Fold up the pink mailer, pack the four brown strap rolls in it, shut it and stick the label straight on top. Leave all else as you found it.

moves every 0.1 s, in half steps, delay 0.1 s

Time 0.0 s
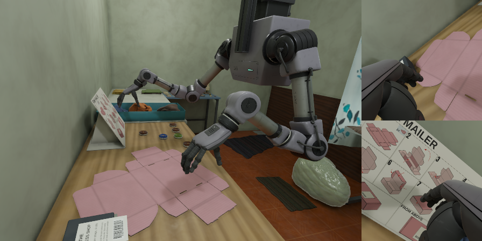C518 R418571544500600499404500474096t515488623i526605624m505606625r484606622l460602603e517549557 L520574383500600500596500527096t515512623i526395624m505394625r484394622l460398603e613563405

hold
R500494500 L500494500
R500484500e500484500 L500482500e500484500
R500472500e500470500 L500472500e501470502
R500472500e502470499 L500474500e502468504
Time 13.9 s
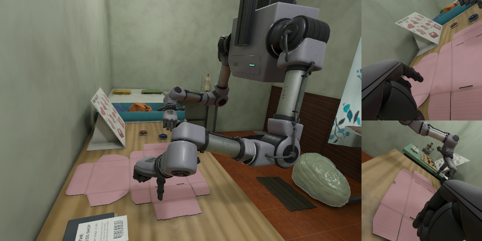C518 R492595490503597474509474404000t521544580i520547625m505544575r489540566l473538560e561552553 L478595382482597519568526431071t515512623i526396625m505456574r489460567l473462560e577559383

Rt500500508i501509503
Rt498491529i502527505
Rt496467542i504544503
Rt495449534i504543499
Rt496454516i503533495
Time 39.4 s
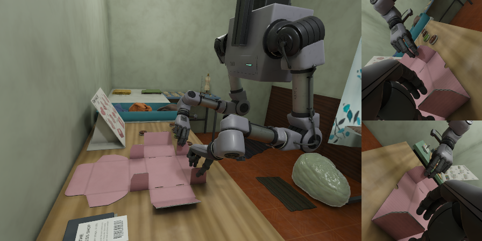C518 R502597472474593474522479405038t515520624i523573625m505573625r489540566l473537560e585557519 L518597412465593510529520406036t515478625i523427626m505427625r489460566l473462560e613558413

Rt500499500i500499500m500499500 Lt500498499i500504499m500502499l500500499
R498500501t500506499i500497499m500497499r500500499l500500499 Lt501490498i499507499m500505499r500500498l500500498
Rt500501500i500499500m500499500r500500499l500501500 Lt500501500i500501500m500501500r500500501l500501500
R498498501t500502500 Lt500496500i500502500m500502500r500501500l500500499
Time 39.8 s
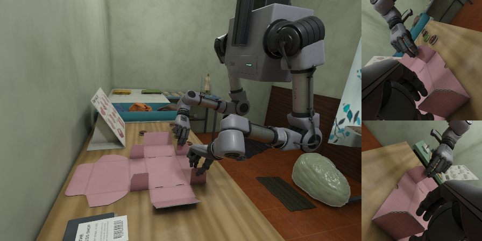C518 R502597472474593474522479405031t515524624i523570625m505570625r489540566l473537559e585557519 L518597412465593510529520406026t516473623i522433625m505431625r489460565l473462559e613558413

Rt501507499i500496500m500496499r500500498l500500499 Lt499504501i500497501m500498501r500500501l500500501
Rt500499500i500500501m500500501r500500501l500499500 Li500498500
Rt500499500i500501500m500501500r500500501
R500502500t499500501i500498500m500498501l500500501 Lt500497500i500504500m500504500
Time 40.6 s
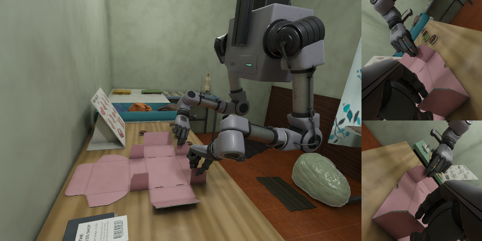C518 R502597472474593474522479405020t515529624i522564626m505564626r489540566l473538560e584557519 L518597412465593510529520406020t515471624i522436626m505436626r489460566l473462559e613558413

Rt500504500m500494500 Lt500496500i499506500m500506500
R500504500t500505500i499494500m500494500 L500504500t500496500i499506500m500506500
Rt500505500i499494500m500494500 Lt500496500i499506500m500506500
R500504500t500505500i499494500m500494500 L500504500t500496500i499506500m500506500
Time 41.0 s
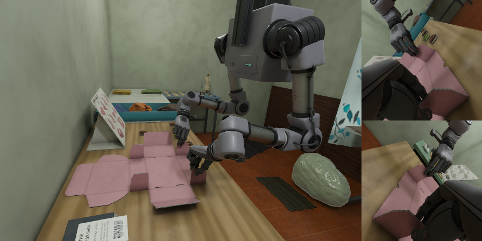C518 R502598472474593474522479405008t515534625i521558626m505557626r489540566l473538560e584557519 L518598412465593510529520406009t515467624i521443626m505443626r489460566l473462559e613558413

Rt500505500i499494500m500494500 Lt500496500i499506499m500506499
R500504500t500505499 L500504500t500495500
R500504500t501507498i500496498m500497498 Lt500499499i500502499m500501499
R501506497t502518492i499491495m500492494r500500497l500500498 L499504503t501488496i500506498m500505497r500500499l500500499
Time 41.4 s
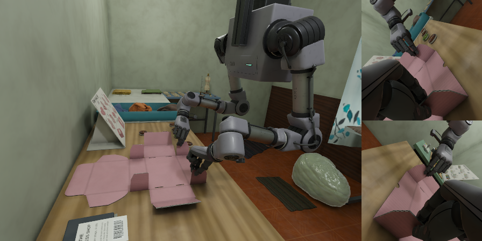C518 R502598472474593474522479405000t515538625i521552626m505553627r489540566l473538560e584557519 L518599412465593510529520406001t515464625i521448625m505448626r489460566l473462559e613558413

R501508497t504528487i499486493m500486491 L498508505t503477490i499511495m500511494r500500497l500500497
R496508495501498493500t504529486i499485493m500485491r500500497l500500497 L493508503504500494500t504470486i499515493m500514492
R487506495504496480500r500500497 L484506499507504481500r500500497
R477504493508494470500t505527487r500500497l500500498 L477504493508506470500r500500497l500500498
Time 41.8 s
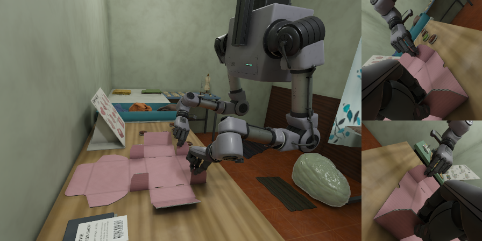C518 R501599471480595474523479405000t514540623i521552625m505553625r489540562l473538557e581558518 L517599412470595512529521407000t514461623i521450625m505449624r489460563l473462557e609559413

R472504493508494465500i499484493l500500498 L472504493509508467500t505473487l500500498
R472506493508492465500r500501497l500500498 L472506493511508466500r500500497l500500498
R473508495508492465500 L472508493511506466500i499515493r500499497l500500498
R471510494508494465500r500501497l500501498 L470510492510506464500
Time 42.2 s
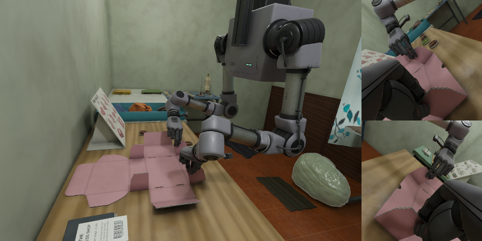C518 R497598470502598479523479405000t514541623i521552625m505553625r489541559l473538555e568561517 L513599411490598519529521406000t515461623i521449625m505449624r489460560l473462555e597562409

R470512492508494465500 L468512493511508466500r500499498l500499498
R468514493509492467500 L467514491509508467500
R465518492508494470500i499483492r500501499l500501498 L464518488509506472500r500499498l500499498
R463520491506496475500 L463520491507504477500
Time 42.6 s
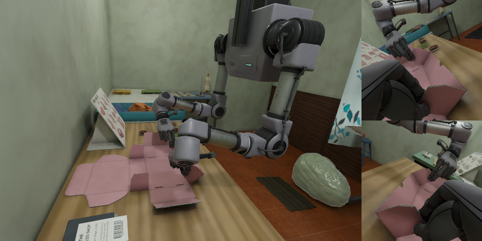C518 R491600468526596485523479405000t515541623i521553626m505553625r488541557l473539553e550562514 L507600410515596526529521406000t515460623i521449625m505449625r488458557l473462553e580562405

R463522491505496482500 L463522491505504482500
R465526492504496489500 L464526490503502488500t503475488i499517492m500514492r500499499l500499499
R467528491t504525488m500485491r500501499l500501499 L466530489
R472532491499500498500 L472534491499500498500
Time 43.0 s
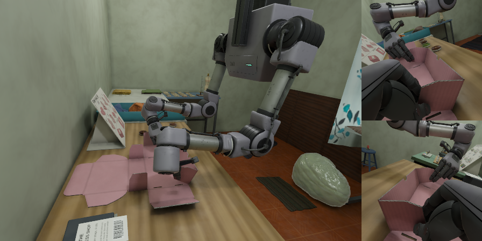C518 R484604467538592489523479405000t515541623i521553626m505553625r488542556l472539551e536560511 L500604408527592529529521407000t516460623i521448625m505449625r488457556l472461551e565559402

R474534492 L475536494
R480528494 L480530496
R492516497 L490518498
hold
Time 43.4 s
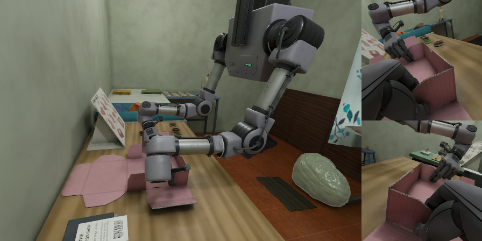C518 R480610465539592489522479405000t516541623i521553626m505553625r488543555l472540551e529558509 L496610407528592529529521407000t516460623i521448625m505449625r488457555l472460551e558557400

R500502500
R500502500501500502500
hold
Lt501475489i499518492l500499500
R500500500t501513495i499491496m500492496 L500502500t500487495i499509496m500507496
Rt500501500i500499500m500499500 Lt501500500i500501500m500501500l500501500
R500498500t500499500i500501500m500501500 L500500500t500501500i500499500m500499500l500501500
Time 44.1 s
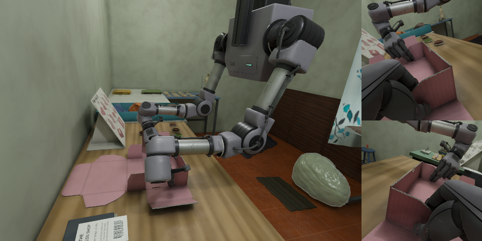C518 R480610465538592489522479405000t516540623i521554626m505553626r488543555l472540551e530558509 L496610407527592529529521407000t516461623i521447626m505448626r488457555l472460551e558557400

hold
R502496499t500500499i500500499m500501499 L500498500t500500499i500499499m500499499
Rt500499499i500501499 Lt500501499
R502482499497502508500t500495500i500505500m500505500r500500501 L500482500497498508500t500505500i500495500m500495500r500500501
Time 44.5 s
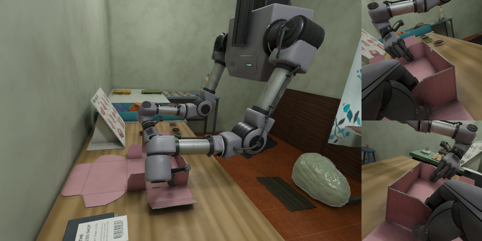C518 R480609465538592489523479405001t516539623i521555626m505555626r488543555l472540551e530559509 L496610406527592529529520407001t516462623i521446625m505447625r488457555l472461551e558557400

R504454500495506522500t499490501i501510500m500509500r500498505l500499504 L504454500495496522500t499510501i501489500m500489500r500502505l500501504
R508432503493508532500t499487501i501512500m500512500r500499505l501497505 L510434502492494530500t499512501i501487500m500486500r500501505l501502505
R507426501492508535500t499488501i501511500m500511500r500499505l501498506 L507426501489494534500t499512501i501488500m500488500r500501505l501502505
R482430495494506525500r500499505l500499505 L482430495492494526500t499507501r500501505l500501505
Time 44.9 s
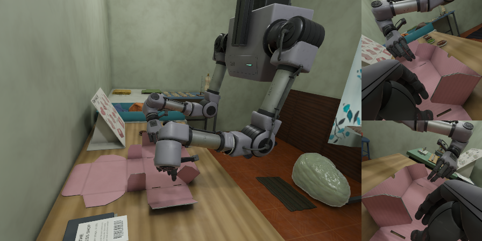C518 R480599465521596484522479405022t515528624i522565625m505565625r488542560l473538555e538561511 L496599406511596524529521406022t516473624i522435625m505435625r488458560l473462555e566559402

R447442485t500497500r500499505 L446442483t500503500i500497500r500501505
R412456477500498496500r500499504l500500502 L412458473502502495500t500499500r500501504
R394472472503496483500l500500501 L393472469506504484500t500499500m500499500
R398492475505494478500 L398492471508506479500l500500501
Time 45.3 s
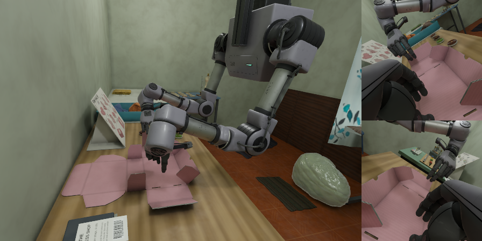C518 R468588462516597483522479405031t515524624i523570626m505570625r489540565l473538559e532559509 L483589403506597523529521406031t515477624i523430625m505431625r489459565l473463559e561557400

R413512479506496480500 L416510475506504480500
R442532485504498485500 L444532484504502485500
R475550494 L475550494
R497550499 L497550499
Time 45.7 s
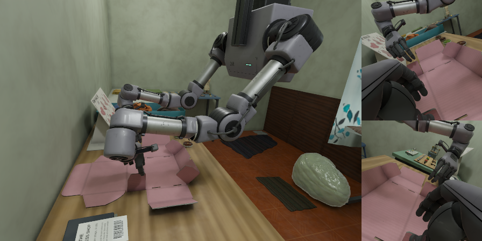C518 R452591458530594486522479405031t515524624i523570626m505570625r489540566l473538559e508548503 L467592398519594527529521407031t515477624i523430625m505430625r489460566l473463559e536544393

R503526501 L504528500
L500506500498500501500
R500500500
L501500502
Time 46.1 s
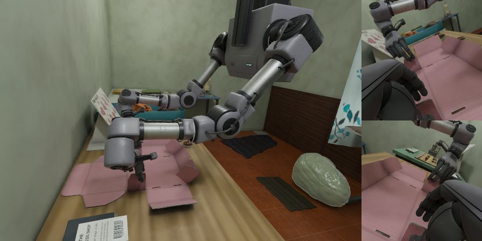C518 R452596458529595486522479405031t515524624i523570626m505570625r489540566l473538559e507547502 L468597398519595527529521406031t515477624i523430625m505430625r489460566l473463560e534542393

hold
Rt500501501i500498500m500498500 Lt500499500i500501500m500502500
R500502500t500504501i499494500m500495500 L500502500t500495500i500504500m500505500
Rt500505500m500495500 Lm500505500
R500502500t500506500i499494500m500494500 L500502500t500496500i500504500m500505500
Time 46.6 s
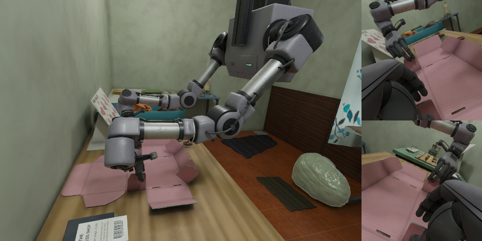C518 R452597458529595486522479405028t515524625i522568626m505568626r489540566l473538559e507547502 L468597398519595527529521406029t515475624i522431625m505432625r489460566l473463560e534542393

R498502501t500506500i499494500m500494500 L498504501t500496500i500504500m500505500
R498504501t500505500i499494500m500494500 Lt500496500i500504500m500505500
Rt500505500i499494500m500494500 L500502500t500496500i500505500m500505500
R500502500t500506500i499494500m500494500 L500502500t500496500i500505500m500505500
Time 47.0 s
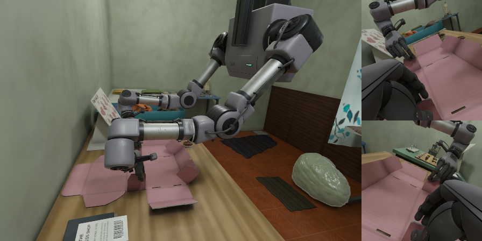C518 R452597458529595486522479405014t515532625i522560626m505560626r489540566l473538559e507547502 L468598398519595527529521406017t515470624i522436625m505438625r489460566l473463560e534541393

R500504500t500505500i499494500m500494500 L500504500t500496500i500505500m500505500
R500504500t500506500i499493500m500494500 L500504500t500496500i500505500m500505500
Rt500506499 L500504500t500496500i500505500m500506500
R500504500t500502499i500497499m500499499 Lt500496500i500505500m500505500
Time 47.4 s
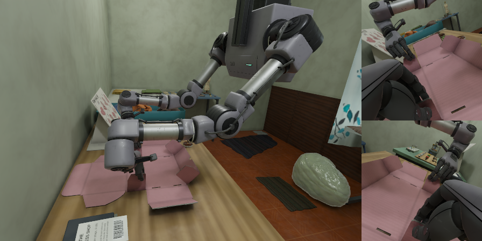C518 R452598458529595486522479405001t515537625i521554626m505554626r489540566l473538559e507547502 L468598398519595527529521406007t515465624i521442625m505444626r489460566l473463560e534541393

Rt501513495i499493497m500494496r500500499l500500499 L500504500t500496500i500505500
R502508499t503524489i499487494m500489493r500500497l500500497 L499506503t500495498i500502499m500503498
R504510498t504531485i499484492m500485491 L501508506499500503500t501484494i499507497m500508495r500500498l500499498
R512508501497502512500t504529486i499484492m500486492r500500497 L510508507496498515500t503474488i499512494m500513492r500500497l500500497
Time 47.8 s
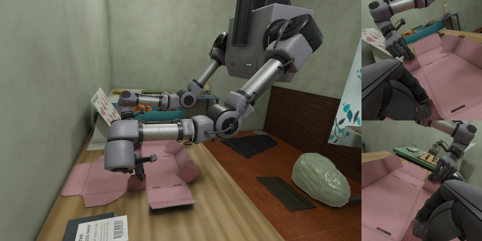C518 R452598458529595486522479405000t515539624i521552626m505552625r489540565l473538558e506547502 L468599398519595527529521406000t515462625i521447626m505448626r489460566l473463560e533541393

R522506505495506527500i499483492r500500497l500500498 L521506508492494526500t503472486i499514493m500515491
R532506507493508532500l500500498 L532504507490492531500m500516491r500500497l500500498
R536508510492508535500m500485492r500500497l500500498 L536506510491492533500t504474487r500500497l500500498
R537510509492508535500r500501497l500501498 L537508509489492534500l500500498
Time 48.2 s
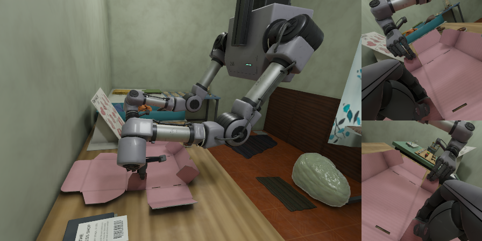C518 R454598458514597482522479405000t515540624i521552625m505553625r489540561l473538555e517553505 L469599400503597522528521406000t515460623i521448624m505448625r489460562l473463557e545550397

R540512510492508535500 L538510511489492534500r500500497l500500498
R542516509492506535500t505527487m500484491r500501497l500501498 L541512512491492533500
R545518512493506532500 L545516512491492533500t505474488i499513494m500517490r500499497l500499498
R548524513493508532500 L547522511490492531500
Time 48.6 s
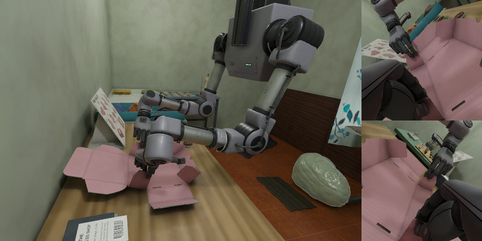C518 R459598459487596476522479405000t514541623i521552625m505553626r488541558l473539553e535560509 L474599401477596514528521406000t514460623i521448624m505447625r489460559l473462554e563558402

R549528515494508529500r500501499l500501499 L550526512491494528500
R549532515497506521500 L551530514492496521500r500499499l500499498
R544534513497504512500 L545534512495496513500
R537536509499502507500 L538534511
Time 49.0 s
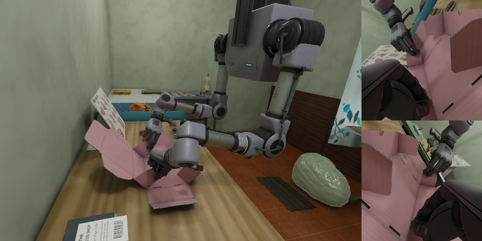C518 R467601461466590472522479405000t513541623i521552625m505553625r488542556l472540552e553562512 L482601403457590507528521406000t513460623i521449624m505447625r488458557l473461552e581562407

R537538509 L537538509
R533540509 L534540506t508473487i499512495r500499499l500499500
R528540507t508528487 L529540506
R520528506 L522532505
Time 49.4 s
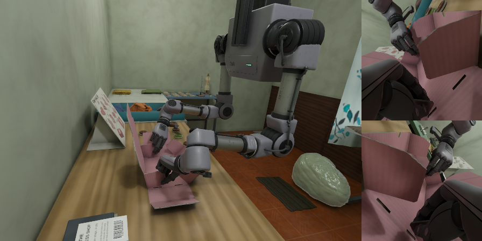C518 R473607463462588472522479405000t512541623i521551625m505553625r488543556l472540551e561562514 L488607405453588506528521406000t512461623i521449624m505447625r488457556l472461551e588562410

R513520505 Lt510471486i499509496
Rt510529486i499485493 Lt508471487i499510495m500515492
hold
Lt506477491i499508496m500511494
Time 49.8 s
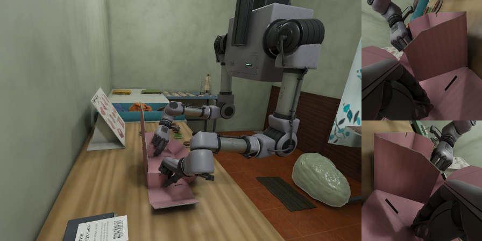C518 R474609463460587472523479405000t511539624i521550625m505552625r488543555l472540551e563562515 L490609405451587504527520406000t510462624i521451624m505449625r488457555l472460551e591562410

Rt511530486r500500501 Lt503492498i500502499m500504498
L507514501t501500500i500499500m500499500
L505512502t501500500
L503508501502500495500t502500499i500498500m500499499
